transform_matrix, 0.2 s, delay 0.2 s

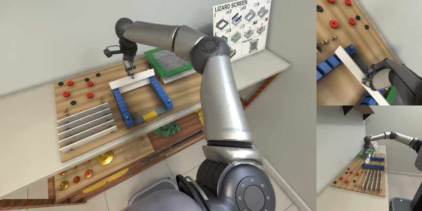R 579 -132 982, -48 0 -88, 88 0 -48, 0, tips 13 32 104, 20 44 105, 5 44 105, -8 35 47. Base. Head -27 56. Camera 116 -34 1415, 50 -25 -83, -45 -89 0
matrix: 0.000 0.877 -0.480 0.579 1.000 0.000 0.000 -0.132 0.000 -0.480 -0.877 0.982; gripper: 0.000; thumb: 0.013 0.032 0.104; index: 0.020 0.044 0.105; middle: 0.005 0.044 0.105; ring: -0.008 0.035 0.047
base: 0.000 0.000 0.000
head: -0.464 0.970

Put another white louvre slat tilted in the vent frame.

matrix: 0.001 0.876 -0.482 0.579 1.000 -0.002 -0.001 -0.133 -0.002 -0.482 -0.876 0.976; thumb: 0.014 0.044 0.100; index: 0.019 0.039 0.103; middle: 0.005 0.037 0.102; ring: -0.008 0.035 0.048
